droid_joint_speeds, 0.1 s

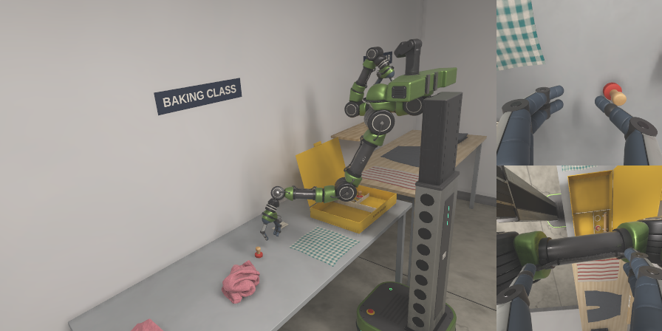R joints -1 78 130 -1 113 1, 265 -213 734, 0 0 -100, 100 0 0, 126, tips 0 -75 146, 12 74 147, -12 74 147. L joints 38 18 76 -29 -67 -130, 484 596 98, 0 -1 -100, 13 99 -1, 46, tips 0 32 145, 12 -31 146, -12 -31 146. Torso joints 737. Base. Camera -645 1680 1040, 72 -62 -32, -68 -73 -10

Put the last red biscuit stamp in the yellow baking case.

[0.00, 0.00, 0.00, 0.00, 0.00, 0.00, 0.00, 0.000, 0.000, 0.000, 0.000, 0.000, 0.000, 0.000, 0.000, 0.000, 0.15, 0.44, -0.78, -0.08, 0.33, 0.13, 0.64, 0.000, 0.000, 0.000, 0.000, 0.000, 0.000, 0.000, 0.000, 0.000, 0.000, 0.000, 0.000, 0.00]
